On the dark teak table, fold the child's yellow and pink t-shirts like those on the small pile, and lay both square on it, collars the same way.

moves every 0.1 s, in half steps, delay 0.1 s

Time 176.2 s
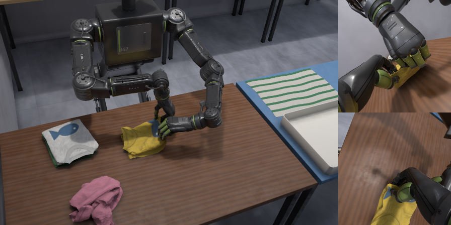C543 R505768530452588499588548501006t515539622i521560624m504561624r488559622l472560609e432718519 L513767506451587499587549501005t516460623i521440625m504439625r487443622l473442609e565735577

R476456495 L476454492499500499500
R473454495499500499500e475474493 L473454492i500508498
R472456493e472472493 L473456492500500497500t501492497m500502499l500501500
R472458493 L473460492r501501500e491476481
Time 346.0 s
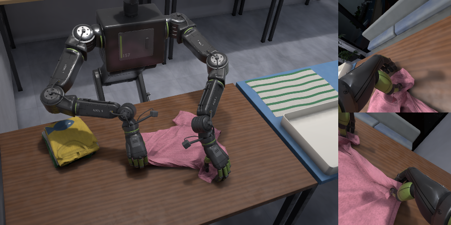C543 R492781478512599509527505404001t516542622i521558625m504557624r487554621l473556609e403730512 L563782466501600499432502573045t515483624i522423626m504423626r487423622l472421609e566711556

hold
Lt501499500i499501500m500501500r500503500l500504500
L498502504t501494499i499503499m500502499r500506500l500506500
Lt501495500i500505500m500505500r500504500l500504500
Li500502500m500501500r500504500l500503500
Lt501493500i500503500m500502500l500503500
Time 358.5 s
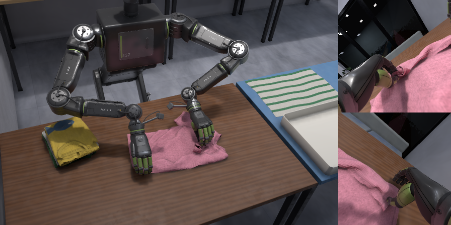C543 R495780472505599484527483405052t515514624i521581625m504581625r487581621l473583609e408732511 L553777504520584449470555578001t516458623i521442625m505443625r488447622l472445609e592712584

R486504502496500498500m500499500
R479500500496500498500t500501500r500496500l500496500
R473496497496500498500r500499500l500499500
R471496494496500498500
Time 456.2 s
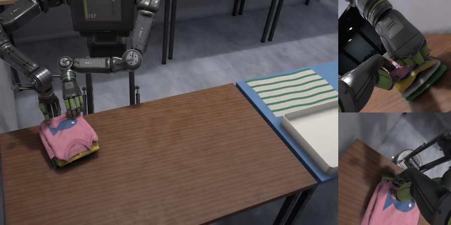C543 R391763512515587452474550583004t517539623i521559625m504557625r487553621l472554609e338689559 L414762525518588457475547585005t515461622i521440625m505440624r487444622l473442610e475727579

R508502512 L510502505500502500500
R505500509500502500500 L507500505500502500500
hold
R501498501
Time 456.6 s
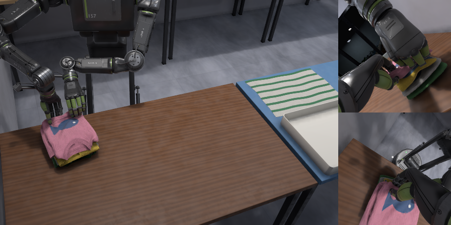C543 R392763513514587452475550583004t517539623i521559625m504557625r487553621l472554609e338689559 L415763526518588457477547585005t515461622i521441625m505440624r487444622l473442610e477728580

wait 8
Rt500510497i500492498
Rt499505498i500495498m500498499r500502500l500503500
R503496503501500501500t498496501i500501500m500503500r500508500l500508500 Lt501495499i500505499l500499500
R501496504t498493501i500503500m500505500r500509500l500507500 L503498503501500501500t500499500i500502499m499501500r500498500l500497500
R500496506503500503500t498489501i500507500m500508500r501509500l500506500 L501496504504500502500t500508502i500496500m499496501r500492500l499492500
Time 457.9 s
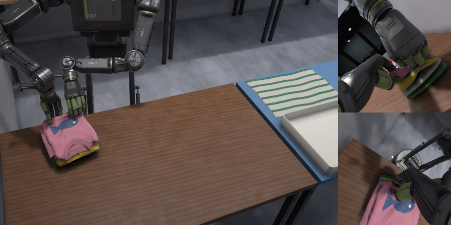C543 R392763514514587453475550583007t516537624i521560626m504559625r487557621l473559609e338689559 L415763526518588457477546585006t515461622i521441625m505440624r487444622l473442610e477728580

R500496508506500503500t499489500i500507499r500507500l500507500 L501496507504500502500t500510502i500494500m500495501r500491500l500491500
R501494507507500502500t500491500i500507500m500507500r500508500l500510500 L500494508504500502500t500514502i500490501m500491501r500490500l501492500
R500494506507500502500t500495500i500504500 L500496508507500502500i500493500m500494500r500493500l500493500
R500494508507500502500t500495500i500505500m500506500r500507500l500508500 L500494508507500502500t500508500i500493500m500493500r500492500l500492500
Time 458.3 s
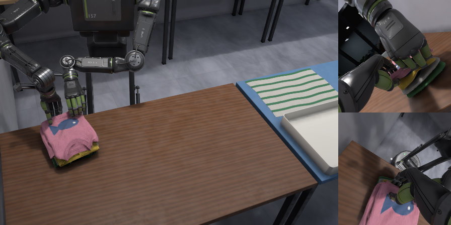C543 R392763515513589456474546585027t515525624i521568625m504567625r487567621l473568610e339689558 L415762527516590460476543587025t515473625i521433625m504433626r487434622l473432610e477728580

R500494508507500502500i500504500 L500494508504500502500
R500494508506500503500t500494500i500507500m500507500r500507500l500507500 L500494508504498502500t500506499i500494500m500494500r500493500l500493500
R500496508506500503500i500505500 L500496508507498502500
R500496508507500502500t501494500i500506500m500506500r500506500l500506500 L500496508507500502500t500506500i500494500m500494500r500494500l500494500
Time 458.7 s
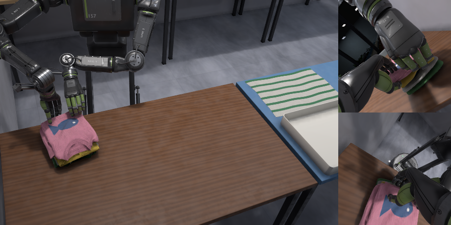C543 R391762516511591461473541587039t514520624i521574625m504574625r487574621l473576610e340689558 L414761529516592464475539589038t515480624i521426625m504426625r487425622l473424610e477728581

R501496507507500502500 L500496508506500503500
R501496507504500502500t500495500i500504500m500504500r500504500l500504500 L501496507504500502500t500505500i500496500m500495500r500496500l500495499
R500496506504500502500t500497500 L501496504503500500500t500503500
L501498504503500500500
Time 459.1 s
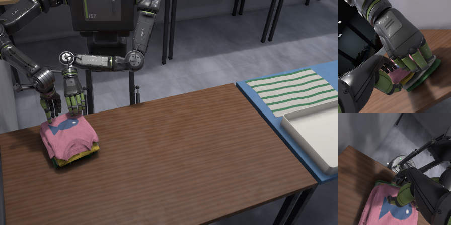C543 R391762518510593465473537589049t515515624i521579625m504579625r487580621l473582610e341689557 L414761530515594468475535590049t515485624i521421625m504421625r487420622l473418609e477728581

hold
hold
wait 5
R501490504t500499500i500501500m500501500r500501500l500501500 L501490501499500501500t500501500i500499500r500499500
R501482504t500497500i500503500m500502500r500503500l500503500 L503480503496500501500t500502500i500497500m500498500r500497500l500498500
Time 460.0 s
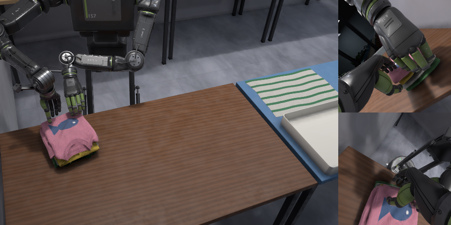C543 R391762518510593466473536589051t515514624i521580625m504580625r487580621l473582610e341689557 L414761530514594469475534591052t515487624i521420625m504419625r487420622l472417609e477728581

R501470501m500502500 L503470503494500500500
R501462501t500496500i500504500m500504500r500504500l500504500 L504464504494498500500t500504500i500496500m500496500r500496500l501499501
R503458503t500497500 L504458504494498500500l501500501
R503458503t500495500i500505500m500505500r500505500l500504499e499478496 L507458505493498501500t500505500i500495500m500495500r500495500l500496500
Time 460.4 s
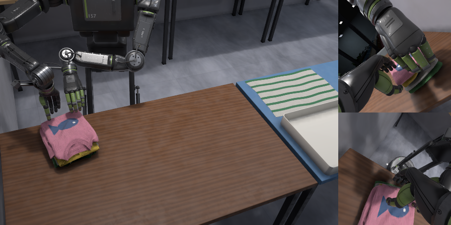C543 R391755518510593466473536589058t515510624i521584625m504583625r487584621l473587610e339686557 L414755531514593466474537589058t515490624i521417625m504416625r487416622l473415609e477727579

R506458503t500494500i500506500m500506500r500506500l500505499 L511458506492498500500t500506500i500494500m500494500r500494500
R508458503 L515460508492498500500e506488486
R514462503t500492500i500508500m500508500r500508500l500506498 L519462509492496500500t500509500i500492500m500492500r500492500l500493498e509492489
R520462504t500494500i500505500m500505500r500505500 L524462511493496498500t500505500i500495500m500495500r500496500l500495498e507510507
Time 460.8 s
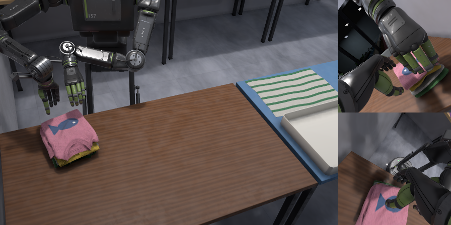C543 R392747518510593466473536589070t515504625i521590625m504590625r487590621l473591608e339681556 L416746531515591460473543586070t515495624i521410625m504410625r487410622l472411609e478725577

R524464505t500490500i500509500m500510500r500509500l499508497 L528464513493498498500t500510500i500490500m500490500r500491500l500490496e507532531
R528464507t500494500i500505500m500506500r500505500 L533466516492496500500t500505500i500495500m500495500r500495500l500494498e508538541
R529468506t500491499i500506500m500509500r500509500l499507496 L536470516492496500500t500509499i499494500m500491500r500491500l500492496e510532537
R528472504i500505499m500506500l500505497 L536474513494496500500i500495499e511526530
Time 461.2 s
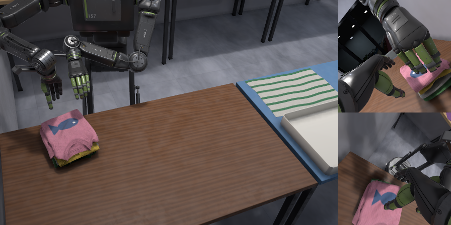C543 R396740519510593466473536589089t515495625i521599625m504599625r487599622l472598606e341679555 L422739534516588456471547584088t515505624i522401625m504401626r487401622l472402605e480731582

R522480504t500494499i500506499m500506500r501506500l500505497 L528482510494498500500t500506499i500494499m500493500r500493500l500495497e510518520
R515486505l500501500 L519486509e506512513
R508492503r500502500
Rr500501500l500501500
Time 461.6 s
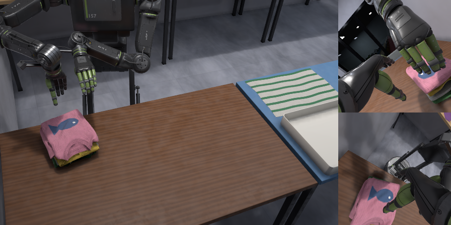C543 R401736519510593466473536589096t515489623i521606624m504606625r488606622l472604602e344678553 L428735536517587453470550581096t515512623i521394624m504394626r487393622l472396602e482735588

L501498501l500501501
Ll499500500
hold
hold
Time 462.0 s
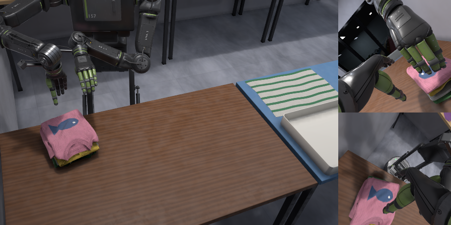C543 R401736519510593466473536589096t515488623i521606624m504606625r488607621l472604603e344678553 L428735536517587453470550581096t515512623i521394624m504394626r487393622l472396602e482735588

Ll500498499
hold
hold
hold
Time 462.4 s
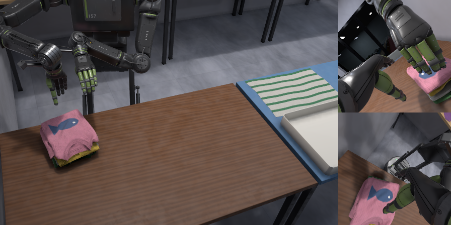C543 R401736519510593466473536589096t515488623i521606624m504606625r488607621l472604603e344678553 L428735536517587453470550581096t515512623i521394624m504394626r487393622l472396603e482735588

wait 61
B498500500
B489500500
B475500500
B460500500
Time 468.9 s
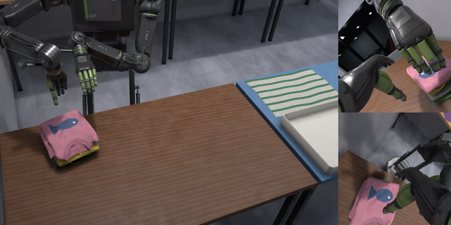C543 R401736521510594466473535590096t515488623i521606624m504606625r488607621l472604603e344678558 L428736537517587454470549582096t515512623i521394624m504394626r487393622l472396602e482735593

B449500500
B443500500
B444500500
L504500496500498500500 B450500500
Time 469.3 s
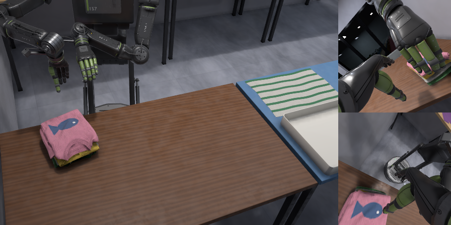C543 R399735542510593465473536589096t515488623i521606624m504606625r488607621l472604603e341678575 L425735559517587453470550581096t515512623i521394624m504394626r487393622l472396602e480735610

B460500500
B473500501
L502502493 B489500500
hold
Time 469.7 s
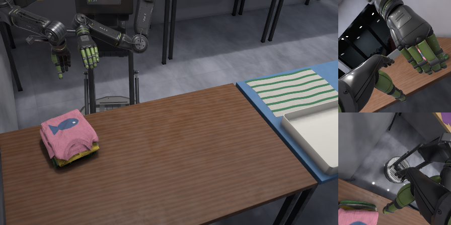C543 R397735561510593465473536589096t515488623i521606624m504606625r488607621l472604603e340678594 L424735578518586453469550581096t515512623i521394624m504394626r487393622l472396602e478735629

hold
hold
hold
hold
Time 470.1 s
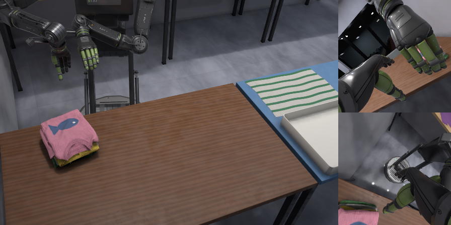C543 R397736559510594466473535590096t515488623i521606624m504606625r488607621l472604603e340678593 L424736575518587454469550581096t515512623i521394624m504394626r487393622l472396602e478735628

hold
hold
hold
hold
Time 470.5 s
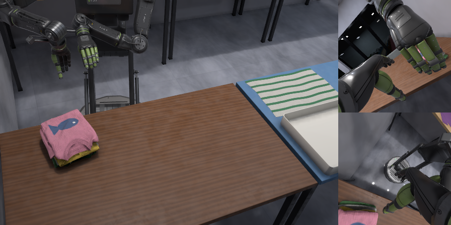C543 R397736560510593465473536589096t515488623i521606624m504606625r488607621l472604603e340678593 L424735576518587453469550581096t515512623i521394624m504394626r487393622l472396602e478735628

hold
hold
hold
hold
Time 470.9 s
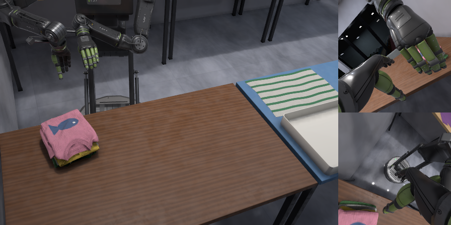C543 R397736560510593466473536589096t515488623i521606624m504606625r488607621l472604603e340678593 L424735576518587453469550581096t515512623i521394624m504394626r487393622l472396602e478735628

hold
hold
hold
hold
